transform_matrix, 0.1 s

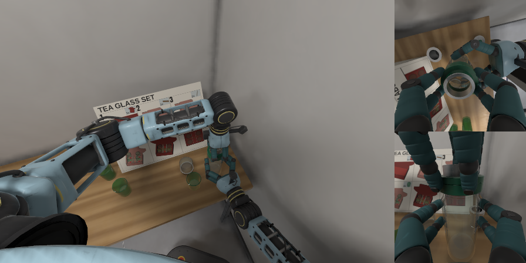R 484 36 99, 76 65 -4, 65 -76 0, 59, tips 18 -36 130, 19 39 131, -19 39 131, -19 -36 131. L 487 39 162, 0 1 -100, -92 -40 -1, 49, tips 19 31 130, 19 -35 131, -19 -33 131, -19 31 131. Base. Head 16 52. Camera 148 1 722, 58 18 -80, 28 -96 -2
right matrix: 0.033 0.646 0.763 0.484 0.023 -0.764 0.645 0.036 0.999 -0.004 -0.040 0.099; gripper: 0.059; thumb: 0.018 -0.036 0.130; index: 0.019 0.039 0.131; middle: -0.019 0.039 0.131; ring: -0.019 -0.036 0.131
left matrix: 0.403 -0.915 0.005 0.487 -0.915 -0.402 0.006 0.039 -0.004 -0.007 -1.000 0.162; gripper: 0.049; thumb: 0.019 0.031 0.130; index: 0.019 -0.035 0.131; middle: -0.019 -0.033 0.131; ring: -0.019 0.031 0.131
base: 0.000 0.000 0.000
head: 0.284 0.907

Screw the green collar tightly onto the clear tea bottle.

right matrix: 0.032 0.646 0.763 0.484 0.020 -0.763 0.646 0.036 0.999 -0.005 -0.038 0.099; gripper: 0.044; thumb: 0.018 -0.009 0.124; index: 0.019 -0.001 0.119; middle: -0.019 -0.002 0.118; ring: -0.019 0.003 0.118
left matrix: -0.230 -0.973 -0.002 0.488 -0.973 0.230 0.004 0.038 -0.004 0.003 -1.000 0.162; gripper: 0.034; thumb: 0.019 0.006 0.122; index: 0.019 0.005 0.116; middle: -0.019 0.006 0.116; ring: -0.019 -0.007 0.115
